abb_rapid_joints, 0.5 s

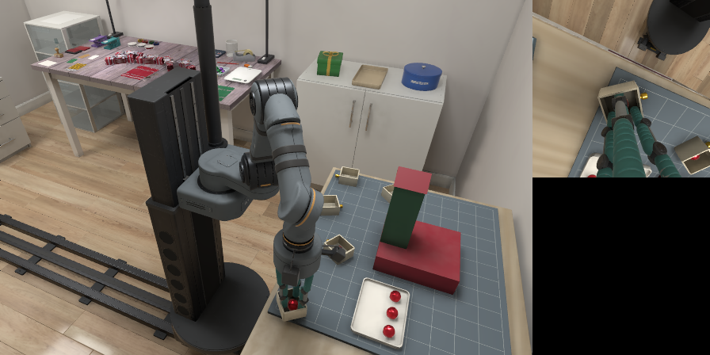R joints 13 39 17 112 -15 59 44, 413 -290 42, 1 0 -100, -92 38 -1, 30. Torso joints 666. Base. Camera 561 -795 804, -32 73 -61, 92 40 0
MoveAbsJ [12.7,39.5,17.2,111.9,-15.4,58.9,44.4], vmax, fine, tool0;
g_MoveTo 30.4;
Set_torso [665.9];
Set_base [0.0,0.0,0.0];

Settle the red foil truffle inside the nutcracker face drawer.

MoveAbsJ [15.6,36.5,16.5,113.2,-15.1,58.3,27.4], vmax, fine, tool0;
g_MoveTo 20.6;
